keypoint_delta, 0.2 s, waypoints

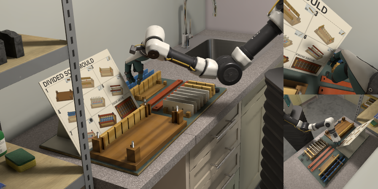R -64 666 1717, 0 100 -1, -73 0 69, 21, tips 15 29 124, 23 64 125, 6 65 125, -10 40 66, -21 39 60. Base. Camera 815, -2 39 92, 100 6 0

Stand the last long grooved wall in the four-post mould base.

R500500497496499504503499497t500500500i500499500m500500500r500500500l500500500 B486469464
